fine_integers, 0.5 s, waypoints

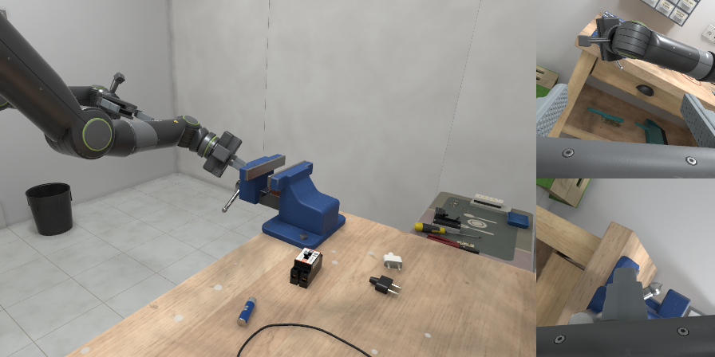R 666 -343 61, 36 -82 -45, 55 -20 81, 0. L 608 72 161, -5 -99 -12, -91 0 40, 110. Camera -7 -859 377, 76 54 -36, 59 -81 4
66575,-34252,6128,18575,8408,-105,0,60757,7232,16130,14497,-9944,8161,11000

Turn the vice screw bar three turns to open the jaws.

56562,-34359,7842,18506,8395,-79,4,60555,7107,16219,14482,-9976,8174,11000
